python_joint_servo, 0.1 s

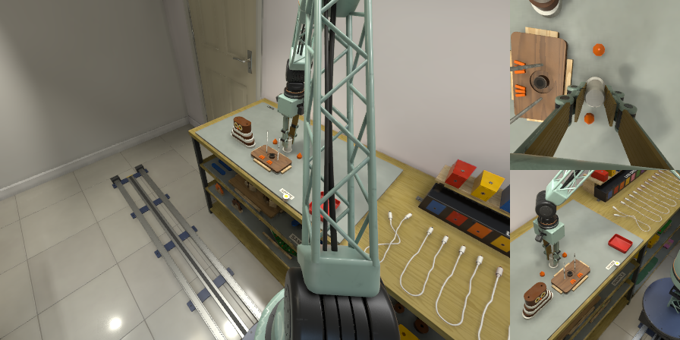R joints 46 45 96 0 39 -47, 597 -592 70, 0 1 -100, 0 -100 -1, 36. Torso joints 92. Camera 41 154 727, 53 -50 -68, -68 -73 0
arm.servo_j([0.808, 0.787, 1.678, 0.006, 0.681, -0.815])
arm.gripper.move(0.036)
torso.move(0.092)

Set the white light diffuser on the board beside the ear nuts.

arm.servo_j([0.808, 0.788, 1.679, 0.006, 0.679, -0.815])
arm.gripper.move(0.054)
